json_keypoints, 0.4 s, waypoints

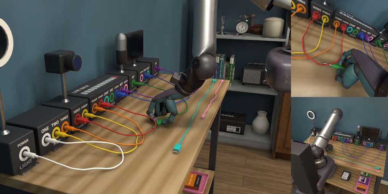R 455 144 800, 7 18 -98, 95 -31 0, 1, tips 16 35 106, 21 57 109, 7 45 63, -10 43 56, -22 42 50. Base. Camera 184 998 1196, 33 -89 -32, -94 -35 0
{"arm": {"points": [447.2, 122.5, 917.4, 445.0, 147.6, 799.6, 465.0, 140.9, 799.7], "thumb": [16.4, 34.6, 105.7], "index": [21.1, 56.8, 108.5], "middle": [6.6, 44.6, 62.9], "ring": [-9.9, 42.9, 55.7], "little": [-21.8, 41.9, 50.5]}, "base": [0.0, 0.0, 0.000]}

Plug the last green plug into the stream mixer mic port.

{"arm": {"points": [434.6, 78.2, 933.3, 432.9, 103.1, 815.5, 451.8, 96.7, 815.6], "thumb": [18.3, 44.4, 100.7], "index": [20.5, 44.8, 101.6], "middle": [6.6, 44.6, 62.8], "ring": [-10.2, 42.4, 55.9], "little": [-21.5, 42.0, 50.3]}}
